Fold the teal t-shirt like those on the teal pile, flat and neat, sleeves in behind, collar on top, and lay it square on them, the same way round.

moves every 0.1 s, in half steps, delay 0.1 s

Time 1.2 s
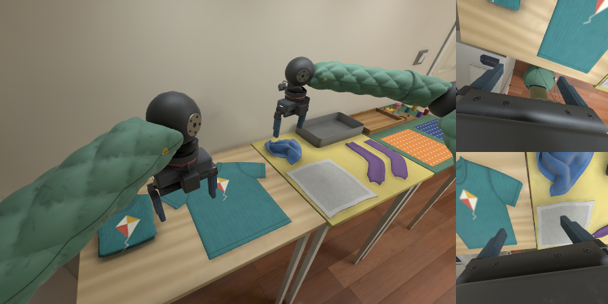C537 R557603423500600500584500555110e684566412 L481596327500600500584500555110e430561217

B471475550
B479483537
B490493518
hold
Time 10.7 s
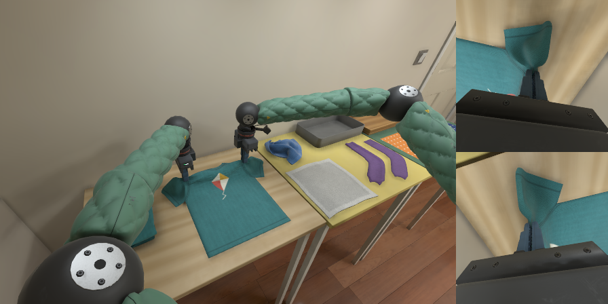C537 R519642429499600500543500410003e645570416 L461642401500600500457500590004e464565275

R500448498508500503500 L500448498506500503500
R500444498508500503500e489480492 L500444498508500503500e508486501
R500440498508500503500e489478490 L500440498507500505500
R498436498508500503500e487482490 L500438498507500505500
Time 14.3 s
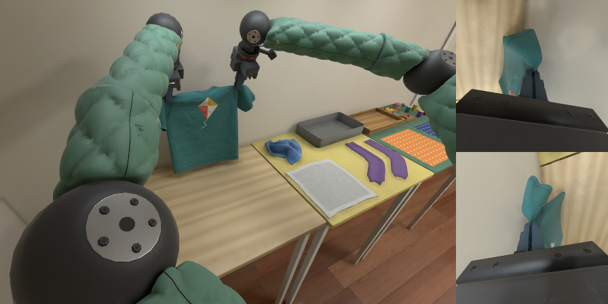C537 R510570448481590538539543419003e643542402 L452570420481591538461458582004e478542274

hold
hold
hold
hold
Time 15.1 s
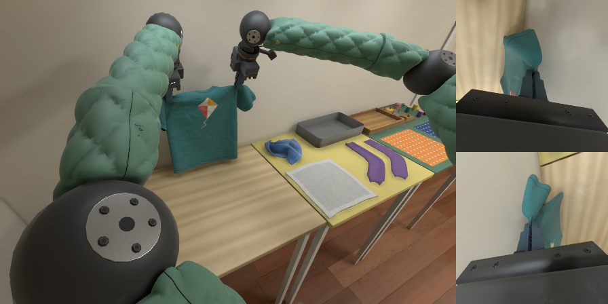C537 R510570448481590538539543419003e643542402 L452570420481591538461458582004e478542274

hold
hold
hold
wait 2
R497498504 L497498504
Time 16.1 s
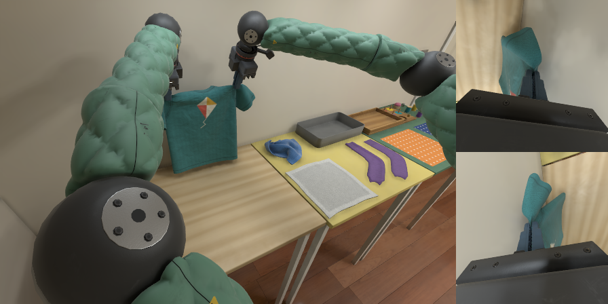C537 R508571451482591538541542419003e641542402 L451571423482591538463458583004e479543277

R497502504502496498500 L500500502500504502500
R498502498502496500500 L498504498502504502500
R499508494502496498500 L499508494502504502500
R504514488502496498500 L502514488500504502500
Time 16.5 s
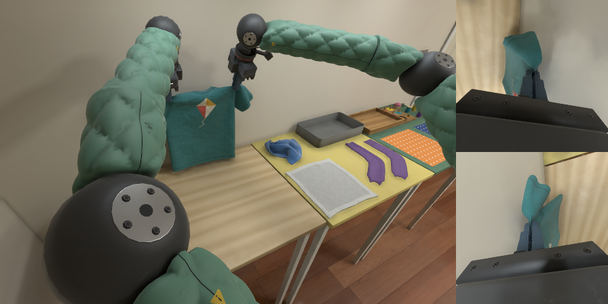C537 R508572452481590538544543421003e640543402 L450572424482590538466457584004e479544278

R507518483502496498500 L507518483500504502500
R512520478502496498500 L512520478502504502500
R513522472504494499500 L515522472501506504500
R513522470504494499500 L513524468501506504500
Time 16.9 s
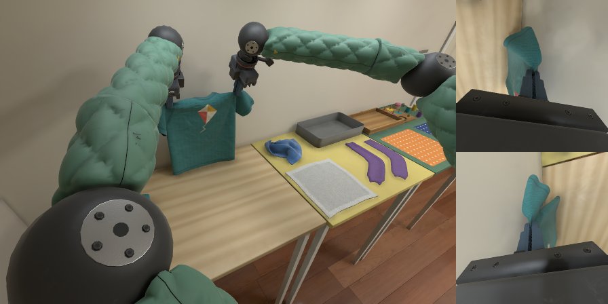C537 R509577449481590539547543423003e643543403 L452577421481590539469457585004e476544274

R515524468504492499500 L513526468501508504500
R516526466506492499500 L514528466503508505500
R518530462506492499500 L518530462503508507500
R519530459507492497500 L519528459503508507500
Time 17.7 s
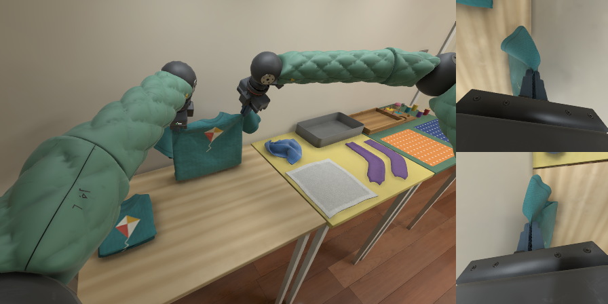C537 R517591433479587545557549434003e655544405 L459591405478586545484451586004e467543254

R521540457506492499500 L522538455503506505500e481514470
R524542455507494497500 L522542455503506507500e480516472
R524538455506494499500 L522540455503508507500e482514475
R522540455506492499500 L522538455503508507500
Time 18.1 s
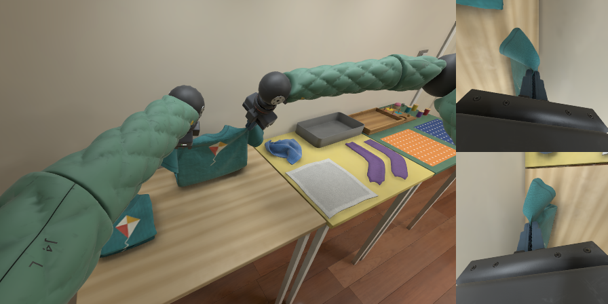C537 R521600424477584549561551439003e660545405 L464600396476584548490449585004e463543244

R521540457506492499500 L521538457503506507500
R521540459506494499500 L521540459503506505500
R521538461506496499500 L521538461503506505500
R518534462506496499500 L518534462503504505500
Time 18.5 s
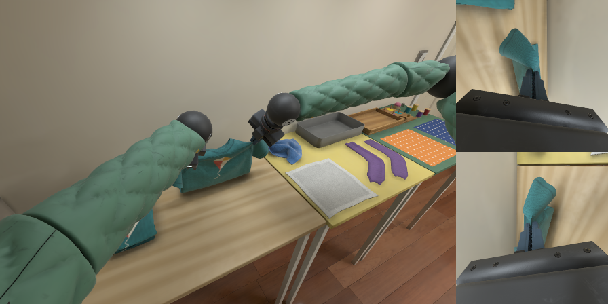C537 R525609415475582551564554445003e663546406 L468609387475582552497446584004e460545235

R518532462506496499500 L518532462503504505500
R518532464506496499500e489504502 L518532462501504504500e492510487
R518530466504496499500 L518530466501504504500e493508491
R517528468504496499500 L517528470503504505500e491514492
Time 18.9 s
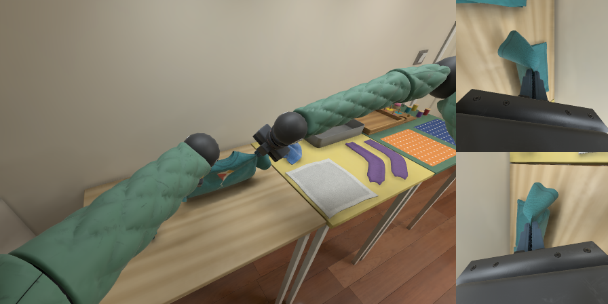C537 R529617407474580554566556449003e664546407 L472617379474580554501444583004e457546229

R517530470504498499500 L515530470e491516492
R515526472504498499500 L513526472501502504500
R515524472504496499500 L515524472501502504500
R514522474 L514522474501504504500
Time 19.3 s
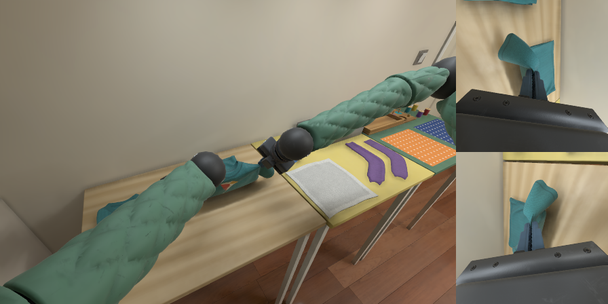C537 R532624401473578556567557453003e663547407 L475624373473578556505443582004e456548225

R514522476504498501500 L512520476
R511520480504498501500 L512520478502502502500
R511516482502498498500 L511518482504502503500
R508510487 L508510487502502502500
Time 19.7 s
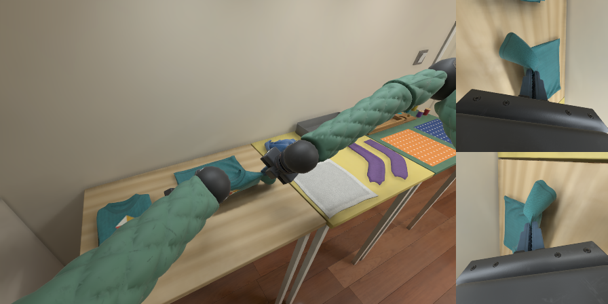C537 R534629396472577558568558455003e662548407 L477629368472577557507442581004e454550221

hold
hold
hold
hold
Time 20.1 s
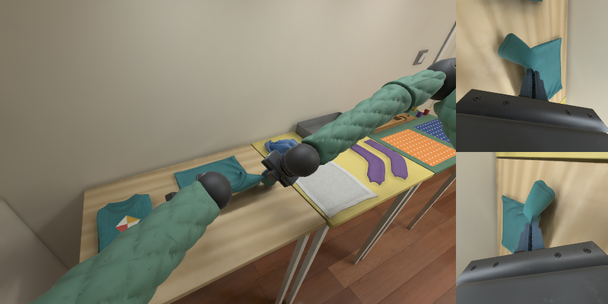C537 R535630395473577558568558455003e661548408 L477630367472577558508442581004e454551220

hold
R504496501502500500500 L504496501
hold
L502498500
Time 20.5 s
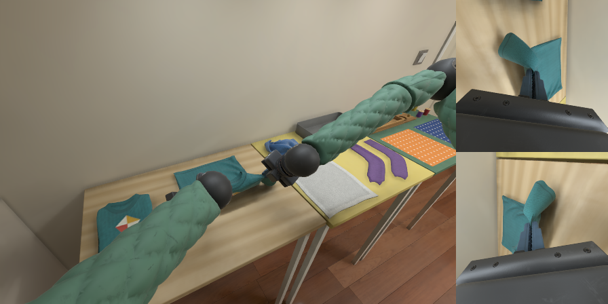C537 R535630395473577558568558456003e662548408 L478630367472577558508442581004e454551220

hold
hold
hold
hold
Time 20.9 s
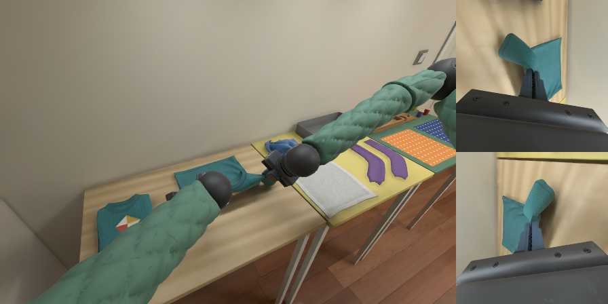C537 R535630395473577558568558456003e662548408 L478630367472577558508442581004e454551221

hold
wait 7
R505504493502500502500 L505502493502500502500
R509510485504500503500e488502502 L508508487504500503500e495506503
R511514482506498503500e486502502 L511514482506500503500e494510499
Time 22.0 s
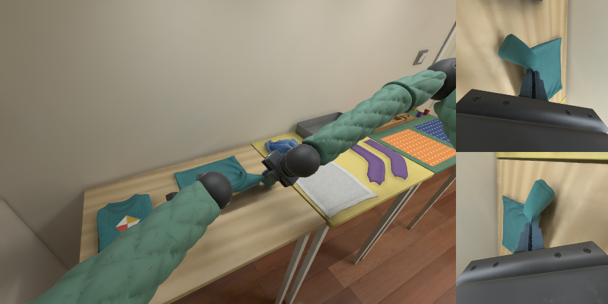C537 R535630395472576558568559456003e662548408 L478630367472576558508442581004e454551220

R511514480 L511516480506500503500
R512518478506500503500 L512518478506500503500
R512520476506500503500 L512520478506500503500e479542491
R512522476508500503500 L512522474506500503500e472560487
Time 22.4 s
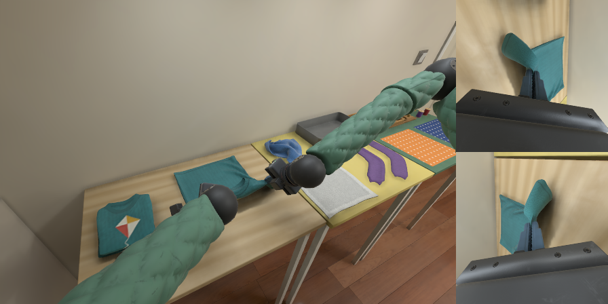C537 R537634390470574561567562458003e660548408 L480634363470573561509438578004e452553217

R514522476508500503500 L512522474508500503500e474554486
R514522474505502505500 L514522474508500503500
R517524472505504505500 L516522474508498501500
R516524474505506507500 L514522474510494500500
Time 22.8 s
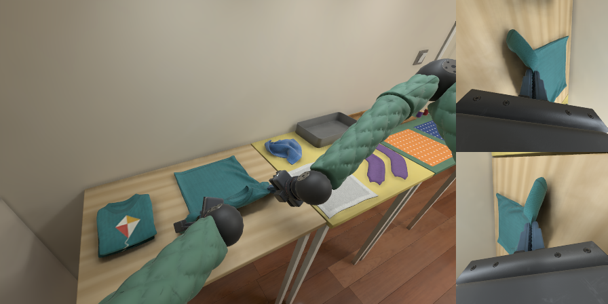C537 R540640385469570565565565461003e656549408 L482640357469570565510435575004e448563213

R514522474505506509500 L514522474511494498500
R514522476504506511500e471514503 L514522476511494498500
R513516480502506511500 L511516480509494497500
R511512480500508510500 L511512480509492495500
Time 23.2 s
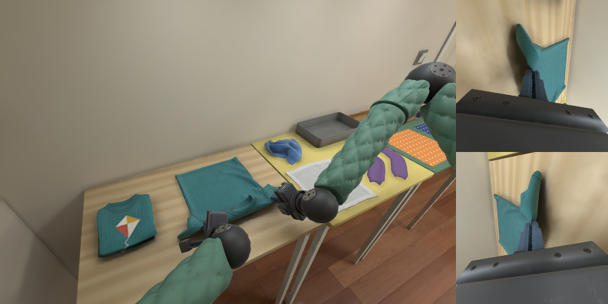C537 R542645380467565568559571461003e650551409 L485645352467565568506429571004e445570209

R511510482500508510500 L511508484509492493500
R510508486498508510500 L510508486508492491500e494518497
R510506489498508510500 L508504487507492493500
R508502491498508510500 L508502491507494495500
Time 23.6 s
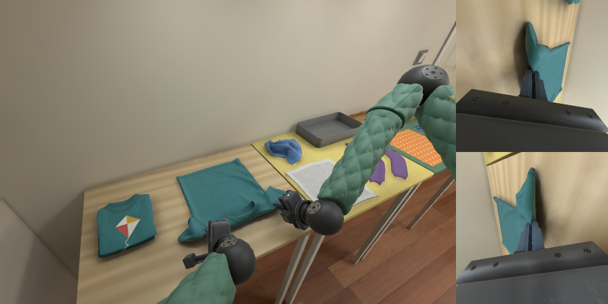C537 R544648376466563570551575458003e647554409 L487648348466563570498425566004e443575207

R506500491499506508500 L505502493505494495500
L505500495
hold
hold
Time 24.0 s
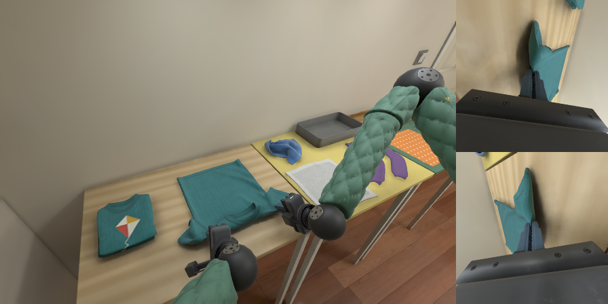C537 R545649374466562571545577455003e645555410 L488649346466562571493423563004e443578205

L502496500
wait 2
R502498498500500502519 L502496500500500500519
hold
R504498501
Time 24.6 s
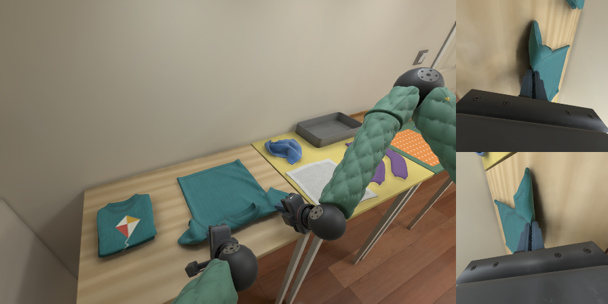C537 R545649374466562571545577455003e645555410 L488649346466562571493423563004e443578205

hold
hold
hold
hold
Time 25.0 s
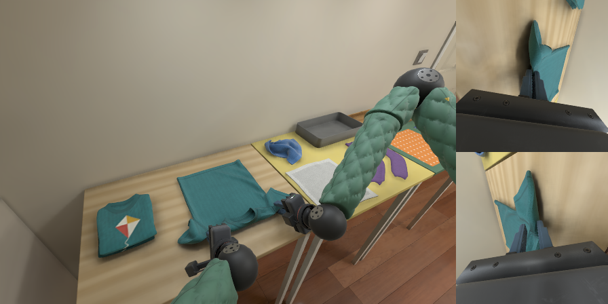C537 R545649374466562571545577455022e646556410 L488649346466562571493423564004e443578205

hold
R502498498500500500511 L502498498500500500511
hold
R502496498 L504496499
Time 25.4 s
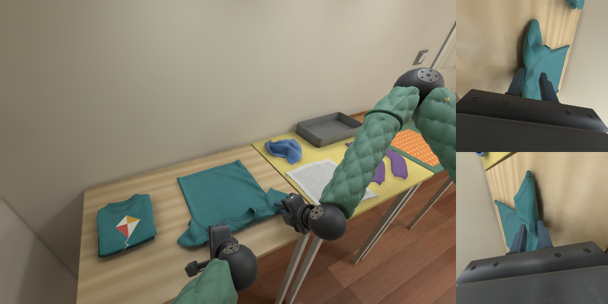C537 R545649374466562571545577455022e646556410 L488649346466562571493423563033e443578205

hold
hold
L502496498
R505494497496500499505 L503494496496500497505
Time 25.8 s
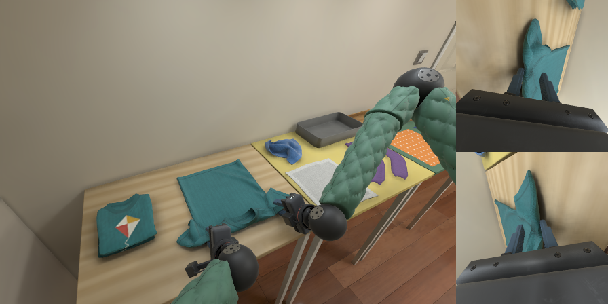C537 R545649374466562571545577455033e646555410 L488649346466562571493423563034e443578205

R508490489492502499500 L506490491493498495500
R511486484488502496500 L510484486491498494506
R511482480488502496500 L513480480491498492500
R514478478486504498500e512492498 L514478478489496492500
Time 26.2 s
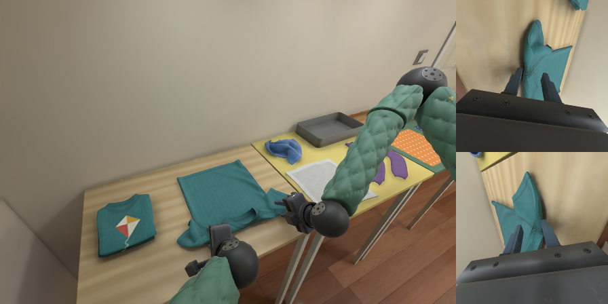C537 R546647371468567567546573449038e648555410 L489647344468567567489427567040e443575204

R512476478484504497500 L514478478487496490500
R511474482482506497500 L511474480486494488500
R513474484478510496500 L509472481484490485500e512468502
R511468484476512498500 L511468484483488483500
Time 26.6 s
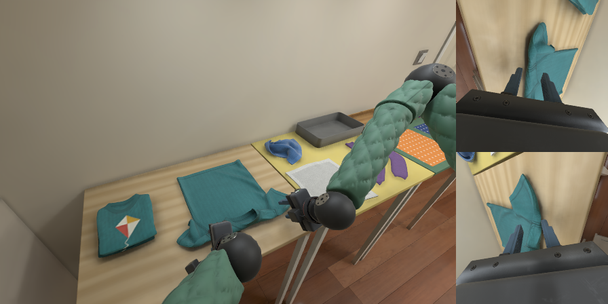C537 R549642367472575560545565439038e652552409 L491642339471575559480435573040e445570201

R511466484476510498500 L512466486483488481500
R508466487474512498500 L510466487483488483500
R506468491474514498500 L506466491483488483500
R503470496476514498500 L505468497483486483500
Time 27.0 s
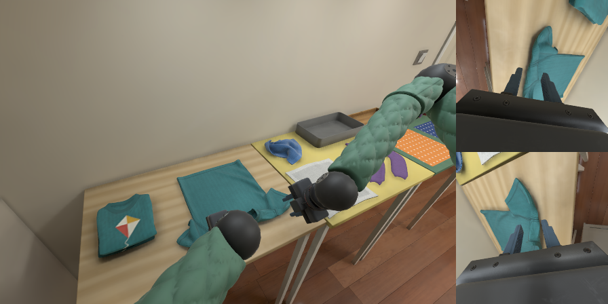C537 R550635364478586546539551424038e659553410 L493635336477586546465449579040e448564201

R502470500476516496500e515506505 L502470500483482483500e510476528
R502472502476520496500e512504504 L502472502483480483500e509474532
R501472504476522496500 L501472504483480483500
R499474506476520496500 L499474506483480483500
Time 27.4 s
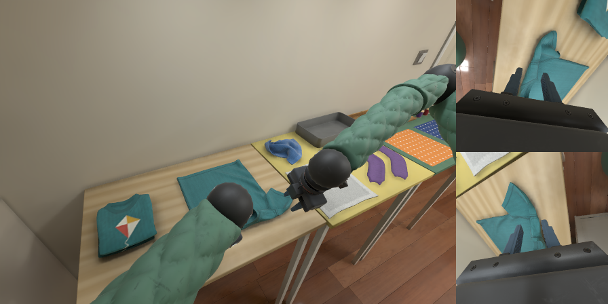C537 R550629364486594532529535411038e663553410 L493629336484594531449465578040e450558205

R496474510476518498500 L499474508484480485500
R498478510482516499500 L499478508486484488500
R501486504490510498500 L499486506
L502494500
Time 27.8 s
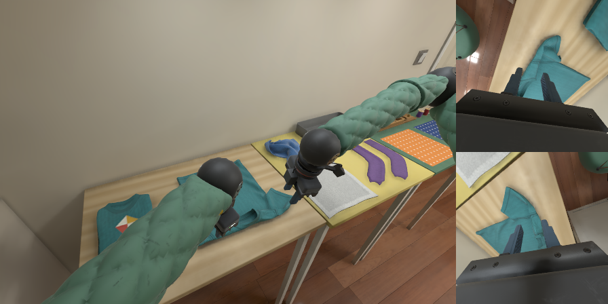C537 R549625366491598519518521404038e666555411 L492625338491598519436480574040e451555210

hold
hold
R497500508498484498500 L497498508498514500500
R491500515497470495500 L493500517494528501500e495510528
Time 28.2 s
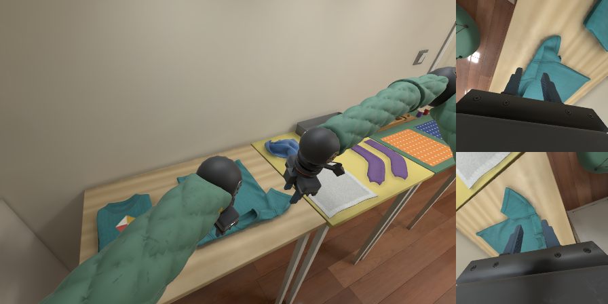C537 R549625366491598519519520404038e666555411 L492625338491598519437480575040e452555211

R489502520497466495500 L492502523492534501500e496510534
R489502518497466495500e492520509 L494500521494534501500e494512534
R490502514497466493500 L497500520494534501500e494512534
R490502514497466493500 L497502518494534501500
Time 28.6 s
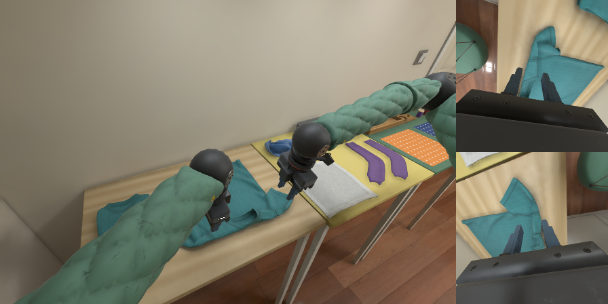C537 R546626370491599513544516411038e666559413 L490625343495599515458484589040e451556215

R490504514497466495500 L495504517494534501500
R490504514497466495500 L495506517494534501500
R488506514497466495500 L497506518494534501500
R488508512497468495500 L499506518494532501500
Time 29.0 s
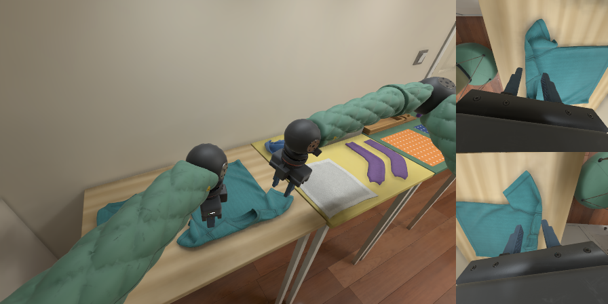C537 R544627373493599509566511426038e665564415 L489627347498599511483489598040e450559221

R490508513495468493500e481520507 L499508518492532501500e499510540
R490508513495466493500e479518507 L499508518492534501500e499510540
R488508512497466495500 L499508516494534501500e498514538
R488508510497466495500 L499510516494534501500e498516538
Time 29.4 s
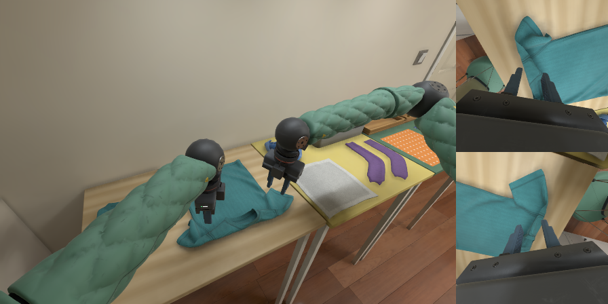C537 R541629377496600504583506444038e662567417 L488629351500600506508494600040e450561227

R488510510497466495500 L499510516494534501500e499516540
R488508510497466495500 L499508516494534501500
R488510510499466496500 L499510516496534501500
R486512510498466498500 L501510516498534500500
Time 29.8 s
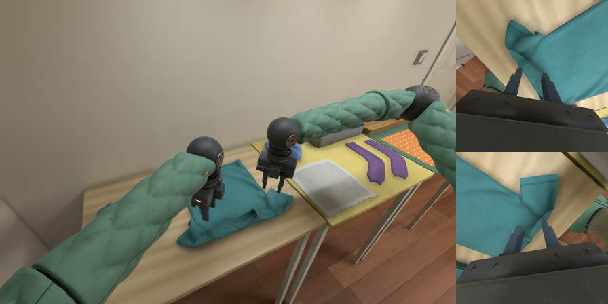C537 R538632379499600500594501467038e659571418 L488632355500600501533499594040e450563234

R485514508500464498500 L501512516498536500500
R485516508500466500500 L503516519500534500500
R482518509500466500500e475520504 L505518519500534500500e500518535
R482520509500466500500 L507520519500534500500
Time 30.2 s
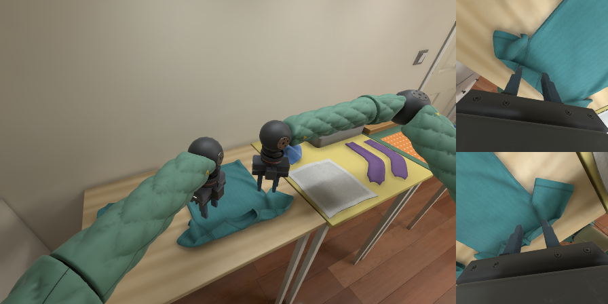C537 R534636382500600500600500493038e655575419 L488636359500600500557500582040e449567239

R483522507500466500500 L507522519500534500500
R483524505500464500500 L507524517502536500500
R485524506502464502500 L506524515502536502500
R487524504502466502500 L506524513500534500500
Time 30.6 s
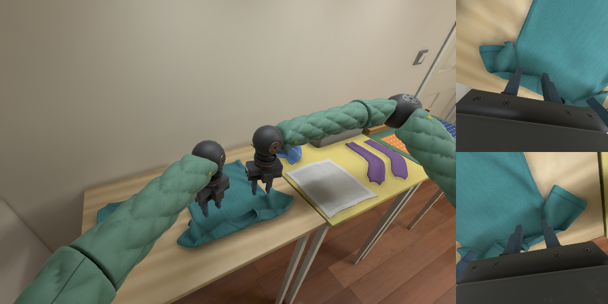C537 R530642384500600500598500520038e651579420 L489641364500600500577500564040e449570244

R494522501500468500500e481522503 L507524509500532500500e500522526
R496524499500470500500e483522503 L503524505500530500500
R500524498500480500500e487522504 L502522498500520500500
R503526496 L503526494
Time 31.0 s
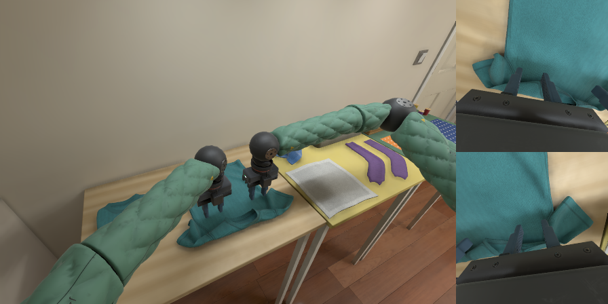C537 R528647384500600500591500542038e649583421 L490647366500600500590500544040e449574247

R503528492 L503528492
R506524489 L504526490
R509514483 L509514483
R512504478 L514502476
